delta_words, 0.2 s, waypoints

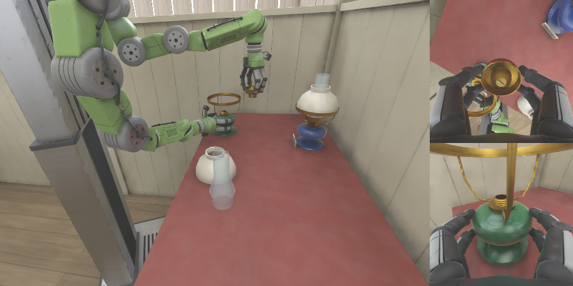R 16 413 956, 65 17 74, 75 0 -66, 92, tips 19 -53 147, 18 56 147, -18 54 147, -18 -51 147. L 156 256 933, 1 100 0, 47 0 -88, 56, tips 19 36 146, 18 -36 147, -18 -36 147, -18 35 146. Base. Camera 1277, -2 49 87, 100 5 0

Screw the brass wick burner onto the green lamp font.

R up 1 tipnear 1 close 15t500517500i500474500m500475499r500526498 L left 37 up 15 away 26 cw 1 tipleft 1 close 15t500484496i500524494m500524494r500477494 B500500500
